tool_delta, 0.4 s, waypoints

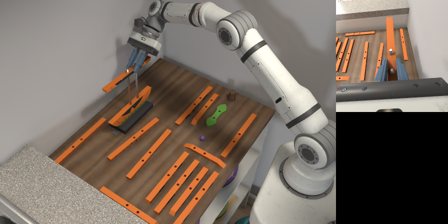R -125 935 1099, -45 63 -64, -82 0 57, 19. Base. Camera 1168, 0 73 68, 100 0 0

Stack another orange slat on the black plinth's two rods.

R435500553500494500490 B500500500
